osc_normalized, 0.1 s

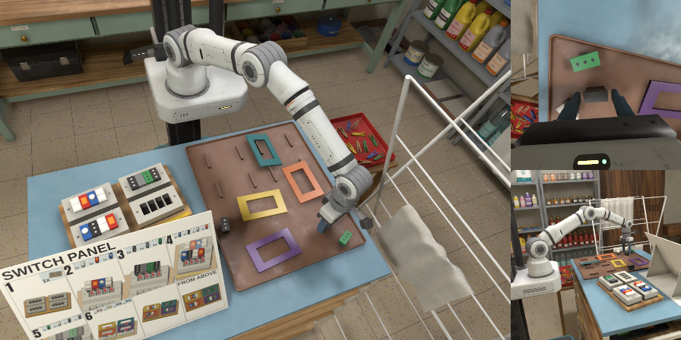R 731 259 891, 0 0 -100, 33 -94 0, 58. Base. Camera 1052 -190 1779, -51 28 -81, 35 93 10

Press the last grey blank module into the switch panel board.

[0.000, 0.000, 0.000, 0.000, 0.000, 0.000, 0.37, 0.000, 0.000, 0.000]
